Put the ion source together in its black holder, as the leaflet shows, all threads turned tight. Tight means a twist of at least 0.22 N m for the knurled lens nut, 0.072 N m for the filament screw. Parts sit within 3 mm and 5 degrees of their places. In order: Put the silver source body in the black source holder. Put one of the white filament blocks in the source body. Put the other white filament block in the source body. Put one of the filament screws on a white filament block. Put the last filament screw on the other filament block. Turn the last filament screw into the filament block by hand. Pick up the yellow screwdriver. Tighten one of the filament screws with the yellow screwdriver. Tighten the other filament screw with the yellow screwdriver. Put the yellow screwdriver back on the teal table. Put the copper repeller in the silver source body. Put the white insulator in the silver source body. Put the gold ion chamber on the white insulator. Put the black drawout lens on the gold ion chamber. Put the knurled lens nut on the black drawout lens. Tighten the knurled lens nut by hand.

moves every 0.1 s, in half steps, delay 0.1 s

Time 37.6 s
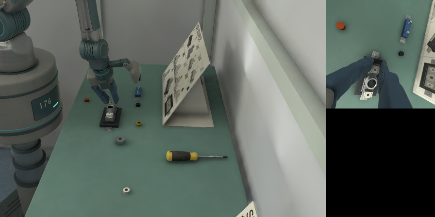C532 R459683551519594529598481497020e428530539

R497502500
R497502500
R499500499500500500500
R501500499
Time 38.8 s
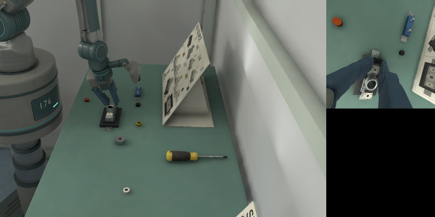C532 R459685551523594523597477498020e430531540

hold
hold
R499498501500500500510
R499498501500500500508
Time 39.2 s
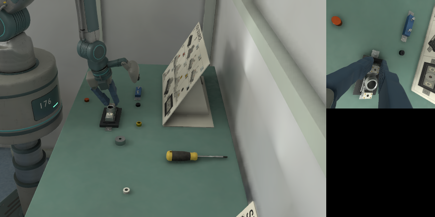C532 R459685551524594523597475499020e430530540

hold
R500498500
hold
hold
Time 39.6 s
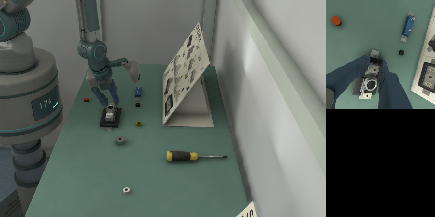C532 R460685551524594523597476498028e430530540

R499498501
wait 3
R497486503501500501500
R498474510506500500489
R498470531514502501500
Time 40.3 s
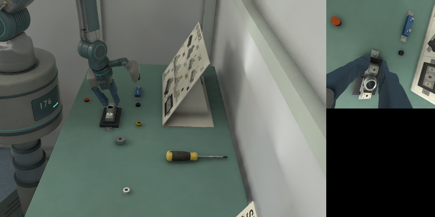C532 R460684551524594523597476498028e429530541

R497478551527506503500
R496488565535506503500
R499492568538506504500
R503494567540506502500
